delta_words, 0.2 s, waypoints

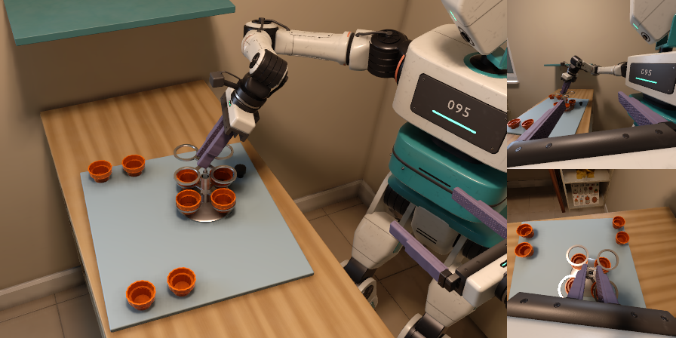R -70 749 891, -50 87 -6, -12 0 99, 22. L 331 618 613, -49 7 87, 86 -14 49, 128. Camera 901, 4 66 75, 100 -5 0

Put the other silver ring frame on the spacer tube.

R right 1 down 6 tipaway 0 close 21 L right 0
